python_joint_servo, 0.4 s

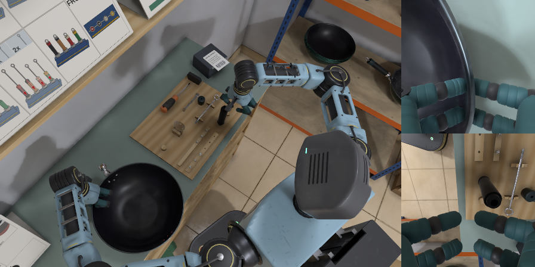R joints 85 46 -78 110 84 -104 44, 453 -185 180, 4 -13 -99, 95 32 0, 12, tips 19 -14 109, 19 14 110, -19 14 109, -19 -14 109. L joints 79 69 -90 82 -83 84 62, 468 410 64, -11 -14 -98, 63 75 -18, 0, tips 19 6 108, 19 -8 108, -19 -10 108, -19 5 107. Torso joints 727. Base. Camera 105 348 1090, 32 -34 -88, -60 -80 9
right.servo_j([1.480, 0.800, -1.362, 1.915, 1.459, -1.822, 0.763])
right.gripper.move(0.012)
right.move_thumb(0.019, -0.014, 0.109)
right.move_index(0.019, 0.014, 0.110)
right.move_middle(-0.019, 0.014, 0.109)
right.move_ring(-0.019, -0.014, 0.109)
left.servo_j([1.373, 1.199, -1.566, 1.427, -1.455, 1.464, 1.079])
left.gripper.move(0.000)
left.move_thumb(0.019, 0.006, 0.108)
left.move_index(0.019, -0.008, 0.108)
left.move_middle(-0.019, -0.010, 0.108)
left.move_ring(-0.019, 0.005, 0.107)
torso.move(0.727)
base.move(0.000, 0.000, 0.000)

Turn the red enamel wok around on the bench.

right.servo_j([1.480, 0.800, -1.363, 1.913, 1.458, -1.822, 0.762])
right.move_index(0.019, 0.015, 0.109)
right.move_ring(-0.019, -0.014, 0.110)
left.servo_j([1.332, 1.466, -1.560, 1.661, -1.435, 1.363, 1.437])
left.move_thumb(0.019, -0.002, 0.102)
left.move_index(0.019, 0.002, 0.100)
left.move_middle(-0.019, 0.002, 0.099)
left.move_ring(-0.019, -0.005, 0.098)
